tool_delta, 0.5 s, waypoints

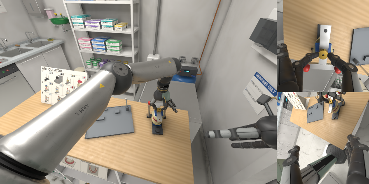R 260 331 197, -57 74 35, 82 52 23, 126, tips 0 -75 145, 23 74 147, 0 74 147, -23 74 147. L 129 538 509, -1 100 -1, -100 -1 5, 22, tips 0 21 144, 23 -96 135, 0 -18 145, -23 -97 134. Base. Camera 695, 0 62 78, 100 0 0

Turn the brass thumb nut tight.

R500500500500500500500 L498502501500500500485t500480492i500513508m500528487r500510506 B500500500
